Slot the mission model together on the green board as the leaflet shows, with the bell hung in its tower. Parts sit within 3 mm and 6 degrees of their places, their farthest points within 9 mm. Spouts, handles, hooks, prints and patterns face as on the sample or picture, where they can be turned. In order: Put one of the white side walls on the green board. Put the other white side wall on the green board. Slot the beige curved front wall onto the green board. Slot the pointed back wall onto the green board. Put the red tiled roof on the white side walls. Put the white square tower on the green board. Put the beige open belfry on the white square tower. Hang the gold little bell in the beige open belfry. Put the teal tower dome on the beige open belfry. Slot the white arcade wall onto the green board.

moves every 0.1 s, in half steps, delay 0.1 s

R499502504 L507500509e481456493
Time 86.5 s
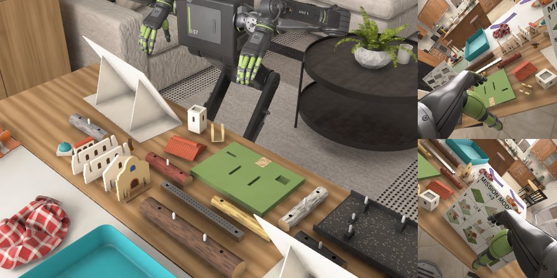C535 R456694682499600500444499417096t515488623i521606624m504606625r487607622l472604602e402651735 L536689611501600498556501583096t515512623i521394624m504394625r487393622l472396602e619665668

Le481462491 B500502497
B501508488
B503517475
R506500501 B505526463
B507534452
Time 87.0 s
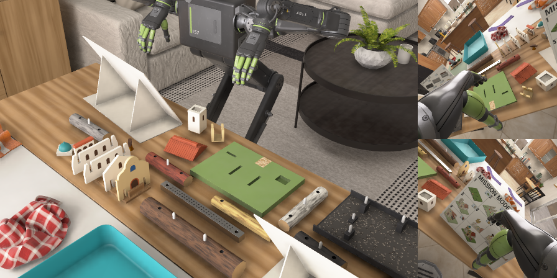C535 R456694682499600500439499421096t515488623i521606624m504606625r487607622l472604602e406651738 L532688606501600499561501579096t515512623i521394624m504394625r487393622l472396602e618666656

B509540443
L510504503 B510544435
B511548429
B511551425
B512552424
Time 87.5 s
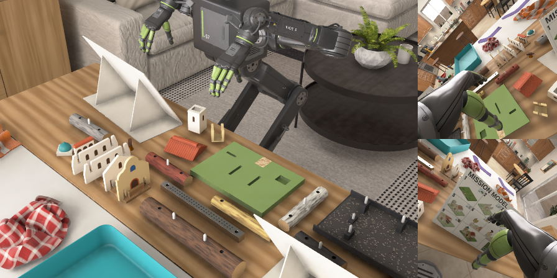C535 R458694679499600500421499438096t515488623i521606624m504606625r487607622l472604602e422651746 L512688587500600499579500562096t515512623i521394624m504394625r487393622l472396602e607666615

B512552424
B512551426
B511548429
B510544436
B508538444
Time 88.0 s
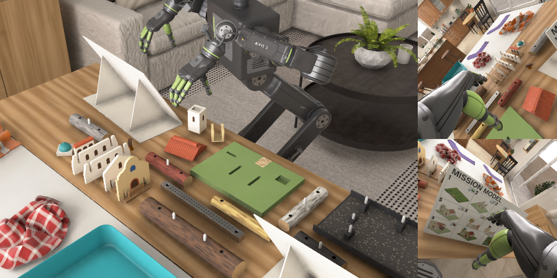C535 R458694676499600501408500462096t515488623i521606624m504606625r487607622l472604602e442651751 L485689572500600499592500538096t515512623i521394624m504394625r487393622l472396602e585666574

B506532454
B505524464
B503516476
L509500505 B501508489
hold
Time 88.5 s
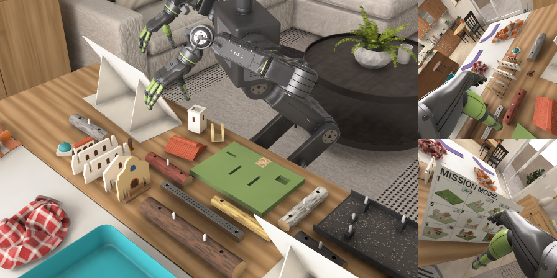C535 R457694674499600501404500473096t515488623i521606624m504606625r487607622l472604602e451651751 L473689569500600499596500527096t515512623i521394624m504394625r487393622l472396602e572666559

hold
hold
hold
R502502502
R503502504500500500500
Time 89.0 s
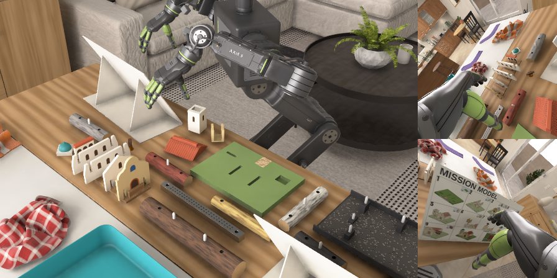C535 R457694675499600501404499473096t515488623i521606624m504606625r487607622l472604602e451651751 L473689569500600499596500527096t515512623i521394624m504394625r487393622l472396602e572666559

Li501500500r500513501l500503502
Li502500500m501500500r500540494l502524507
Li502500500m502500500r502560468l506556494
Lm502500500r503549451l507560465
Lr503522455l504535454
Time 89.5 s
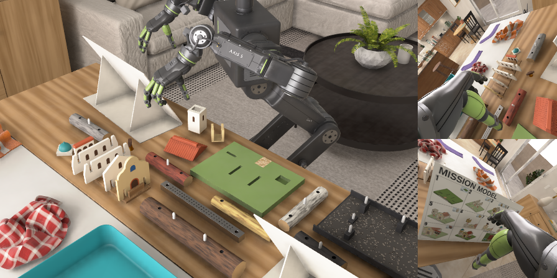C535 R457695675499600501404499473096t515488623i521606624m504606625r487607622l472604602e451651751 L473689569500600499596500527096t515512623i523394624m506394625r489456591l478454594e572666559

Ll501507468
Ll500499487
Lr500500498
L512502498r500500499l501500498
L513502492l500500498
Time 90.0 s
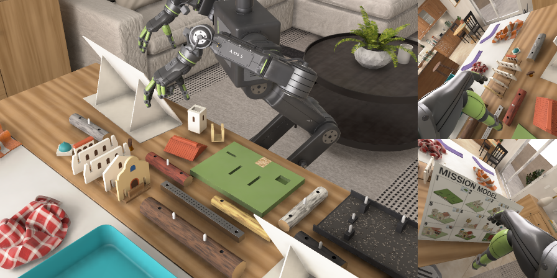C535 R457695675499600501404499473096t515488623i521606624m504606625r487607622l472604602e451651751 L473689569500600499596500527096t515512623i523394624m506394625r490460567l479461561e572666558

L516500482502498502500
L518502471505496503500l500500499
L521506461506496503500
L524510452507496505500
L523514448509498505500
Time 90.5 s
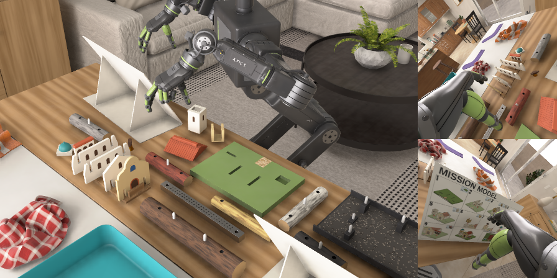C535 R457695675499600501404499473096t515488623i521606624m504606625r487607622l472604602e451651751 L474689560497600503595502530096t515512623i523394624m506394625r490460567l479461560e571678557

L523522450509500505500
L522532453508502503500
L513542460511506505500e496508499
L501524462510508513500e475522497
L491534467510510511500e467522498
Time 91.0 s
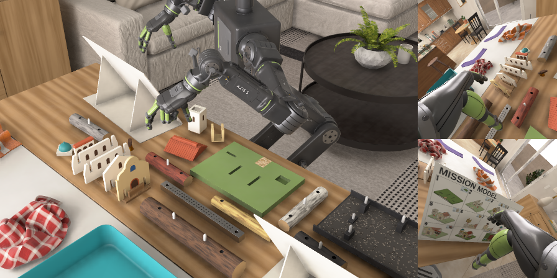C535 R457695675499600501404499473096t515488623i521606624m504606625r487607622l472604602e451651751 L474696546490599514596505529096t515512623i523394624m506394625r490460567l479461560e565697557

L478564487510516503500e461512497
L467564498508520503500e453502494
L451554511507524505500e432500493
L437548527503528504500e395528500
L423534541499532504500e358548508
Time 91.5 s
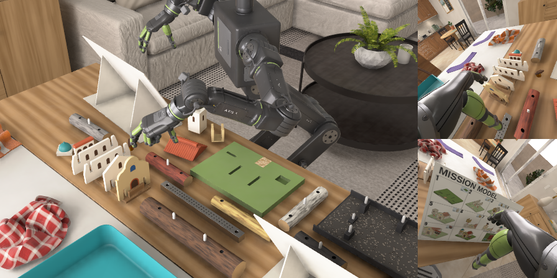C535 R457694675499600501404499473096t515488623i521606624m504606625r487607622l472604602e451651751 L461711545493597524600505509096t515512623i523394624m506394625r490460567l479461560e558697556

L413524554497536505500e347540515
L414510562492538503500e350520523
L420498566488536504500e356502528
L426488565486534504500e369486532
L434480562486532504500e376478537
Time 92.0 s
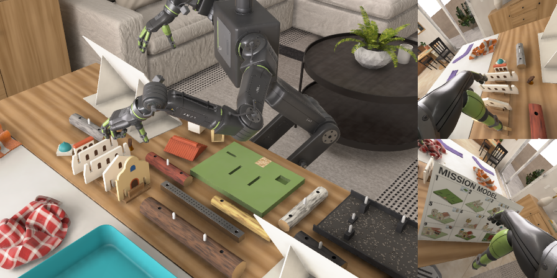C535 R457695675499600501404499473096t515488623i521606624m504606625r487607622l472604602e451651751 L437713560499598518596505474096t515512623i523394624m506394625r490460567l479461560e531699559

L443476558484530502500e384470540
L453474553484526502500e397464541
L462472546484522502500e409466543
L471476538486518504500e423468539
L480480531490514503500
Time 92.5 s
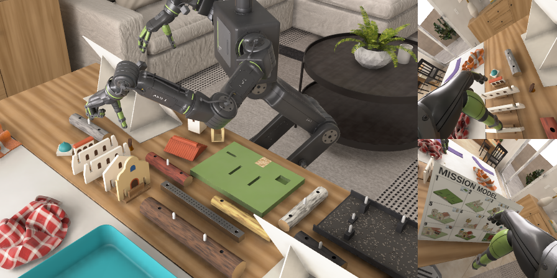C535 R457694675499600501404499473096t515488623i521606624m504606625r487607622l472604602e451651751 L424706572501600503587501451096t515512623i523394624m506394625r490460567l479461560e515692565

L489484522492510501500
L496492515
hold
L503500504500500502500
hold
hold
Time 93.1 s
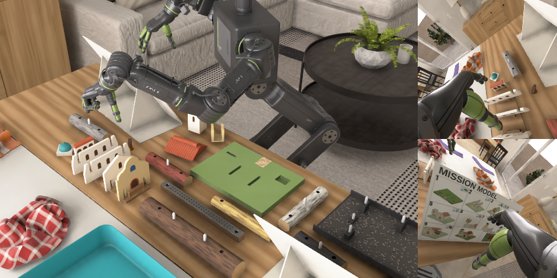C535 R457695675499600501404499473096t515488623i521606624m504606625r487607622l472604602e451651751 L422704575501600499585499447096t515512623i523394624m506394625r490460567l479461560e511690566

L493518505500504500500t500495501i500508501m500506500
L481540509500512502500t500488501i500515501m500512500
L466562517500520502500t500487501i501514500m500512500
L459572522498526502500t500487500i501511500m500512500
L463570527499524504500t500488500i500512500m500512500
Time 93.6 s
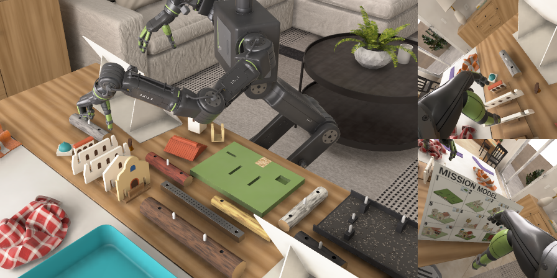C535 R457695675499600501404499473096t515488623i521606624m504606625r487607622l472604602e451651751 L414716576501600500577499437073t515498624i524411625m506408625r490460567l479461560e505693571

L474558528497520505500t500487500i500513500m500512500
L485540526497516506500t500488500i500512500m500512500
L496520529497514506500t500489500i500505500m500512500
L502502530t500492500i500505500m500505500
Lt500498500m500505500
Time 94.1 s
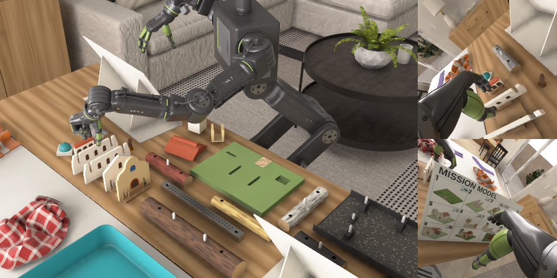C535 R457695675499600501404499473096t515488623i521606624m504606625r487607622l472604602e451651751 L410730576502600500572499431039t515480624i524426625m506426625r490460567l479461560e500696576

Lt500501500i500501500m500501500
Lt500492498i499504499m500506498r500500498l500500499
L502482532t500496500i500505500m500505500r500500499l501500500
L502492532495508509500t500496500
L503504534495510511500t500498501i500503501m500503501r500500501l500500501
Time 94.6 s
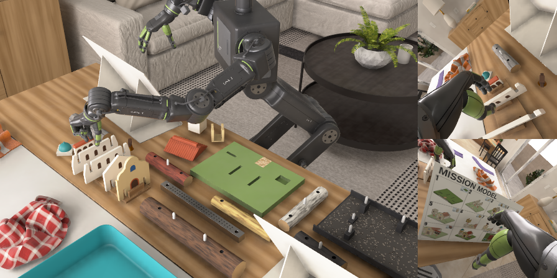C535 R457695675499600501404499473096t515488623i521606624m504606625r487607622l472604602e451651751 L410731576501600500573499431028t515475624i524433625m506432625r490460565l479461559e500697576

L502512532t500497500i500505500m500505500
L502516530t500496500i500506500m500505500
L502514532t500496500i500506500m500505500
L502506532t500496500i500505500m500505500
L502494530t500496500i500506500m500505500
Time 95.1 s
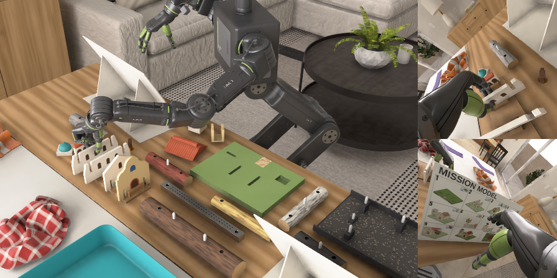C535 R457695675499600501404499473096t515488623i521606624m504606625r487607622l472604602e451651751 L409739577500600500572500431015t515470624i524440626m506439625r490460566l479461560e501701576

Lt500496500i500506500m500505500
Lt500496500i500506500m500505500
Lt500496500i500506500m500505500
Lt499500500i500502499m500505500
Lt500495498i499504498m500502498r500500499l500500499
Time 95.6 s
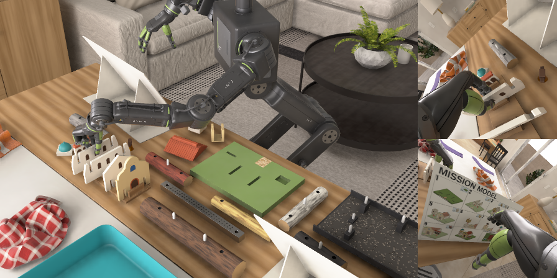C535 R457695675499600501404499473096t515488623i521606624m504606625r487607622l472604602e451651751 L409739576500600500572500431005t515467625i524447627m506446626r490460566l479461560e501702576

L502480532t501489496i498506497m500503497r500500497l501500498
Lt502483495i499504498m500503498l501500497
Lt502484495i499504498r500500497
L502476530i499504498r500500497l501500497
L502464530t502486496i499504498r500500497
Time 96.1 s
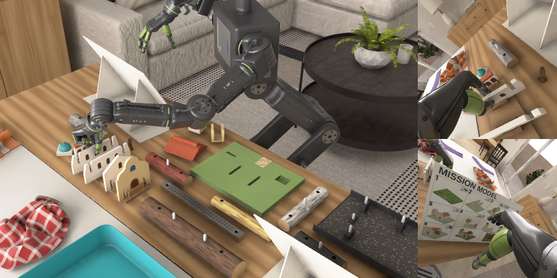C535 R457695675499600501404499473096t515488623i521606624m504606625r487607622l472604602e451651751 L409739576500600500572500431003t515467624i524449626m506447625r490460562l479461556e501702576

L502450530i499504498r500500497l501499498
L502436532i499504498r500500497l500500498
L502430532
L502436532i499504498r499499498l500500498
L503450534495510507500
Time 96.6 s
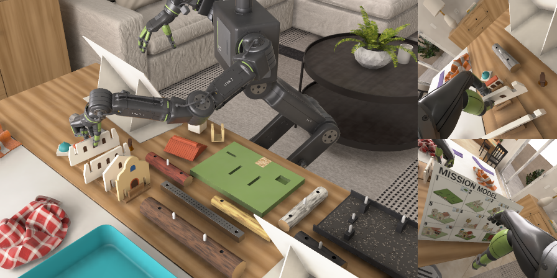C535 R457695675499600501404499473096t515488623i521606624m504606625r487607622l472604602e451651751 L409729576500600500572500431003t514467624i524450626m506447625r490460558l479461553e500697576

L503464534
Lr500499499l500499499
L504482530
hold
Li499503498r500499499l500499499
hold
L504480532
L505480534t504485495i499503498r499499499l500499500e464478533
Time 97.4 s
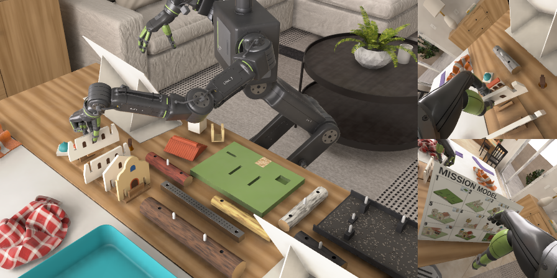C535 R457695675499600501404499473096t515488623i521606624m504606625r487607622l472604602e451651751 L409727576501600499572499431003t514467624i524449626m506447625r490458556l478459551e500696576

Le466474531
hold
hold
hold
L506462531497508506500
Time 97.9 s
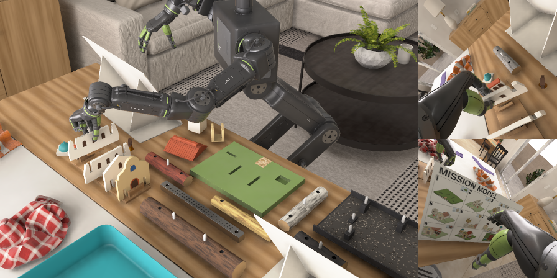C535 R457695675499600501404499473096t515488623i521606624m504606625r487607622l472604602e451651751 L409726577500600499572499431003t515466624i523449626m506447625r489457556l478458551e501694575

L516440530
R506500501 L540424525499504504500
L566424521499502504500
L590440520501500504500
L606462522500500502500
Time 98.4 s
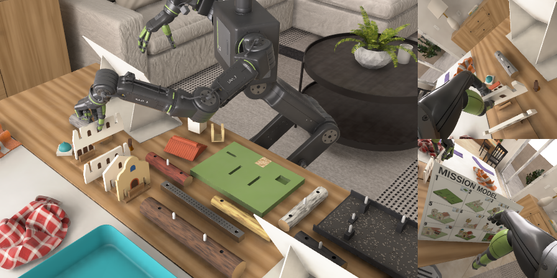C535 R457695675499600501404499473096t515488623i521606624m504606625r487607622l472604602e451651751 L419713577500600499573500432003t515466624i523449626m506447625r489457556l478458551e511693567

L614482521500500502500
L616496518500498502500
L615508512502496500500
L614512508
L615514502504496499500e588490482
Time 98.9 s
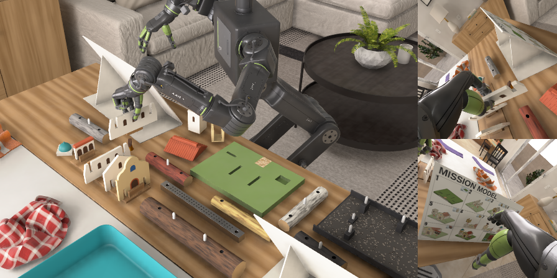C535 R457695675499600501404499473096t515488623i521606624m504606625r487607622l472604602e451651751 L449710582498600498574500433003t515466624i523449626m506447625r489457556l478458551e539696557

L618514494
L621514483502496502500
L620514479
L620514475500498500500
L617512470498498500500
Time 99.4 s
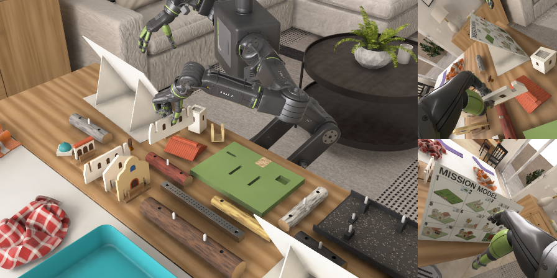C535 R457695675499600501404499473096t515488623i521606624m504606625r487607622l472604602e451651751 L479714579498600499576501435003t515466624i523449626m506447625r489457556l478458551e580673560

L612512464500498500500
L610512461500498500500
L609516459500498500500
L609514455
L606514451498498498500t505485495i499503498
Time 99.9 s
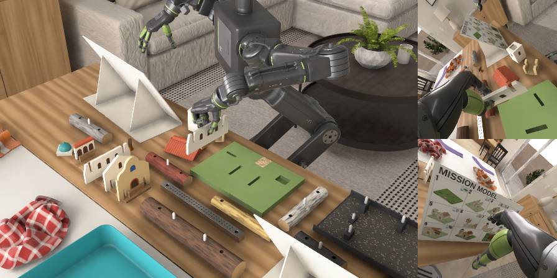C535 R457695675499600501404499473096t515488623i521606624m504606625r487607622l472604602e451651751 L508717569496600500578503438003t515466624i523449626m506447625r489457556l478458551e604659578

L604518449
L600526452500498498500
L593534455500498498500
L574544464
L553550475
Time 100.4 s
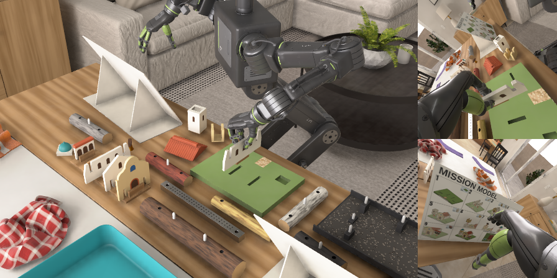C535 R457695675499600501404499473096t515488623i521606624m504606625r487607622l472604602e451651751 L533724556496600500580503440003t515466624i523449626m506447625r489457556l478458551e613662587

L532548485
L515538494
L506520499
hold
hold
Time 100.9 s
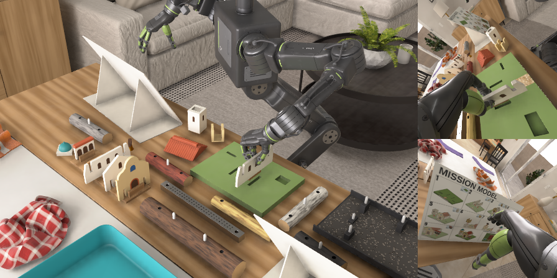C535 R457695675499600501404499473096t515488623i521606624m504606625r487607622l472604602e451652751 L539733553497600500579503439003t515466624i523449626m506447625r489457556l478458551e613664586

hold
hold
L504502501
L506502499
L506502499
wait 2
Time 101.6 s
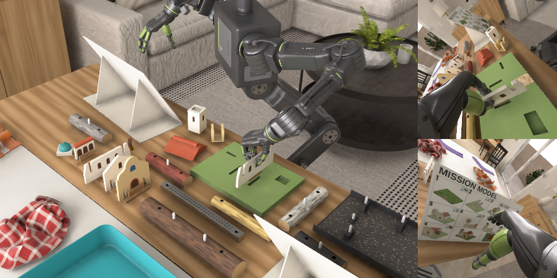C535 R457695675499600501404499473096t515488623i521606624m504606625r487607622l472604602e451651751 L539733553497600500580503439003t515466624i523449626m506447625r489457556l478458551e613664586

L502504500500502498500
L502510498
L502514498500502498500
L502516500500502498500
L502516502
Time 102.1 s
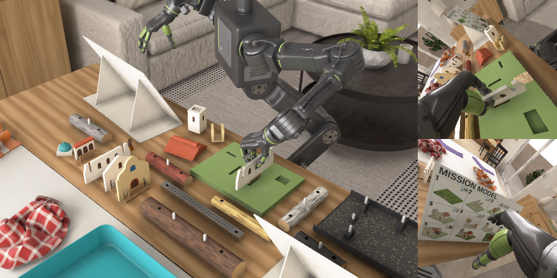C535 R457695675499600501404499473096t515488623i521606624m504606625r487607622l472604602e451651751 L539736552498600500579502438003t515466624i523449626m506447625r489457556l478458551e612664585

L504516501
hold
hold
hold
L504510499500502500500t505479492i499506497m499506497
L504516499t505476490i498508496m499508496
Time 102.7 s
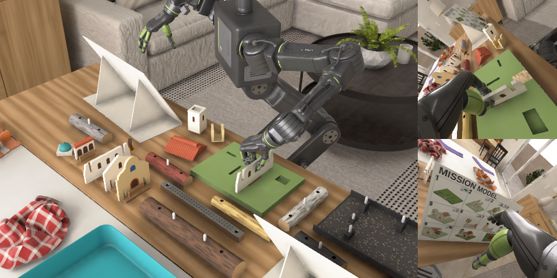C535 R457695675499600501404499473096t515488623i521606624m504606625r487607622l472604602e451651751 L539738552498600500578502438003t515466624i524449626m506447625r489457556l478458551e612665584

L504520499t505476490i498508496
L504520499i498508496
L504516499i498508496
L504512499500500500500
hold
hold
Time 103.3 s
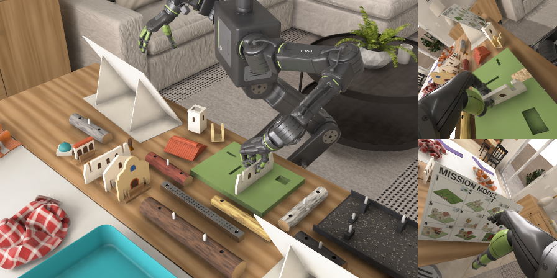C535 R457695675499600501404499473096t515488623i521606624m504606625r487607622l472604602e451651751 L539740552498600500578502438002t516465624i524449626m506447625r489457556l478458551e611666583

L504508501t503488496i499504498m500504498
L504504501t499500500i500499500m500501500
L504502499t500502500i500498501m500498500
L506496499t500503500i501494501m500495500
L504478501t500509500i500485500m500488500r500501502l500501501e477492477
L503458504t500514500i500476498m500484501r501503503l501502505e477486479
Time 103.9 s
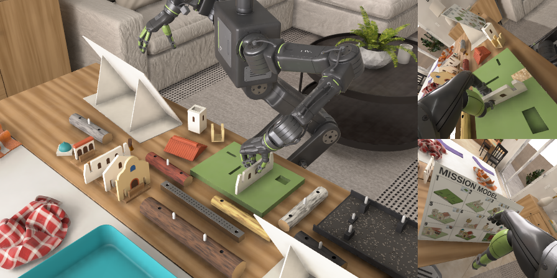C535 R457695675499600501404499473096t515488623i521606624m504606625r487607622l472604602e451651751 L539738552498600501578502438013t515471624i524444627m506441625r489458556l478458551e612665584

L495446505t500508500i499482499r500502506l500501503
L480444505500502502500t500502500i500492499r500501504l501501505
L447456507t500498500l501501504
L413472510500502500500i500502500r500500502
L395484514500502498500i500501500r500500502l501501502
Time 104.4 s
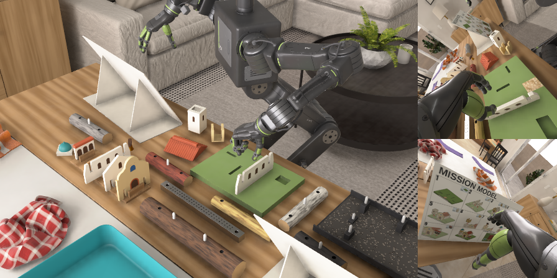C535 R457694675499600501404499473096t515488623i521606624m504606625r487607622l472604602e451651751 L527725553498600501577502437034t515478624i524428625m506429626r490460562l479461558e608663580

L391488517r500500502l500500502
L393490517500502500500r500500502
L393490515r500500502
L393492515498504502500
L393492515
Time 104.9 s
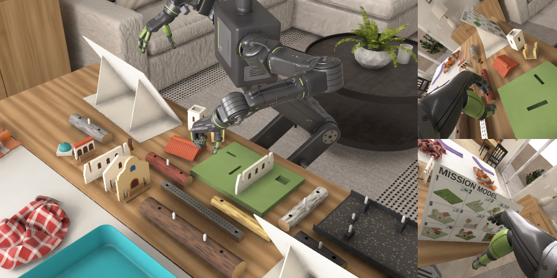C535 R457695675499600501404499473096t515488623i521606624m504606625r487607622l472604602e451651751 L497723557499600501576501435034t515478624i524429625m506429626r490460565l478461560e589670565

L395492516498502500500
L395492516
L393492515500502500500
L393492515
L393490517498502500500
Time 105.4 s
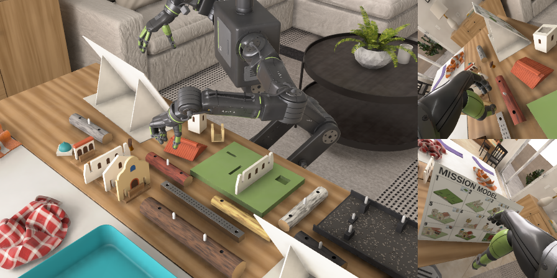C535 R457695675499600501404499473096t515488623i521606624m504606625r487607622l472604602e451651751 L467720560500600501575501434034t515478624i524429625m506429626r490460566l478461560e560688555

L394490519
L392490519498504502500
L394494519e335508537
L396502518498504500500e341494550
L399512516
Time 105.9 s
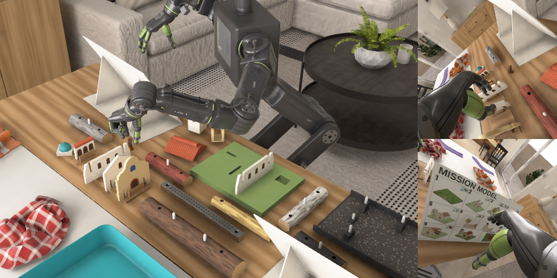C535 R457695675499600501404499473096t515488623i521606624m504606625r487607622l472604602e451651751 L437718563500600500573500432034t515478624i524429625m506429626r490460566l478461560e526694560

L418528517
L440540520496504503500
L470542514
L491534509
L502518512
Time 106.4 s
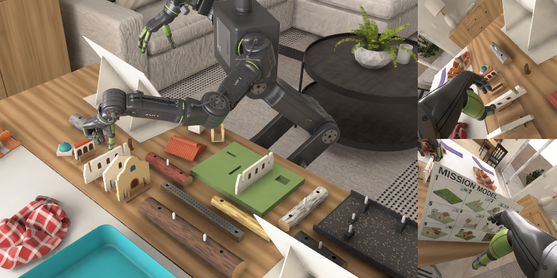C535 R457695675499600501404499473096t515488623i521606624m504606625r487607622l472604602e451651751 L422728565501600500573499431034t515478624i524429625m506429626r490460566l478461560e512695567

hold
hold
L503492520499506504500
hold
hold
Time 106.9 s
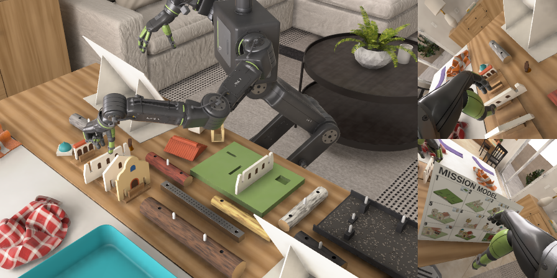C535 R457695675499600501404499473096t515488623i521606624m504606625r487607622l472604602e451651751 L422729565501600500573499431034t515478624i524429625m506429626r490460566l478461560e512696567

L503506520t500496500i500505500m500506500
L501520522
L501532522497506505500t500496500i500505500m500506500
L503532520t500496500i500505500m500506500
L504528518i500505500m500506500
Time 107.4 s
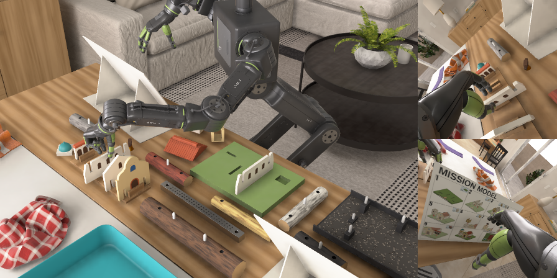C535 R457695675499600501404499473096t515488623i521606624m504606625r487607622l472604602e451651751 L421736565500600499572499431022t515473624i524435625m506436626r490460566l478461560e512699567

L502518518t500496500i500505500m500506499
L503508520t500496500i500506500m500506499
Lt500496500i500506500m500505500
Lt500496500i500506500m500504500
Lt500496500i500506500m500505500
